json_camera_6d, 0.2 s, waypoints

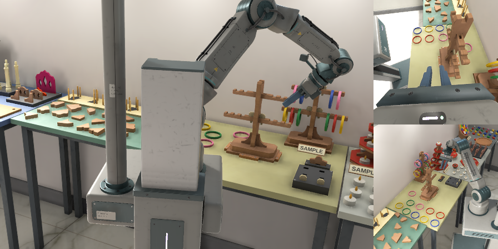R 358 -78 1458, -65 57 51, 40 -31 86, 19. Base. Camera 692, 4 -93 -36
{"arm": {"position": [0.358, -0.078, 1.458], "rotation": [-0.647, -0.762, 0.029, 0.403, -0.309, 0.861], "gripper": 0.019}, "base": [0.000, 0.000, 0.000]}

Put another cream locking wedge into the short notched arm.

{"arm": {"position": [0.369, -0.030, 1.432], "rotation": [-0.677, -0.734, 0.047, 0.399, -0.313, 0.862], "gripper": 0.019}, "base": [0.000, 0.000, 0.000]}
